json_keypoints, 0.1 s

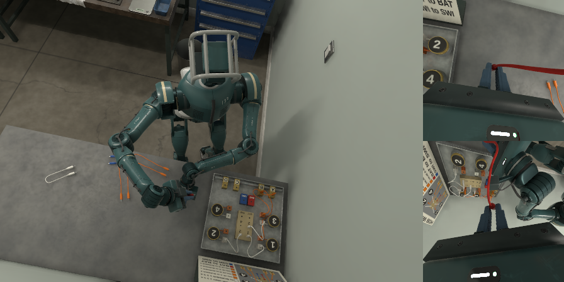R 527 -187 1163, -6 64 -76, -100 -10 -1, 11. L 524 -216 945, 54 -28 -79, -46 -89 0, 11. Base. Camera 739 -274 2203, -38 20 -91, 22 97 12
{"right": {"points": [534.4, -263.8, 1254.1, 542.8, -185.0, 1162.7, 512.1, -188.0, 1162.5]}, "left": {"points": [459.1, -182.7, 1040.4, 517.0, -229.9, 945.2, 531.1, -202.7, 945.3]}, "base": [0.0, 0.0, 0.000]}

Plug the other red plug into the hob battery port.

{"right": {"points": [542.8, -262.5, 1254.4, 537.2, -190.5, 1158.0, 517.7, -194.9, 1158.0]}, "left": {"points": [460.1, -171.8, 1042.5, 521.5, -212.8, 947.4, 530.3, -194.8, 947.4]}, "base": [-0.2, 0.1, 0.000]}
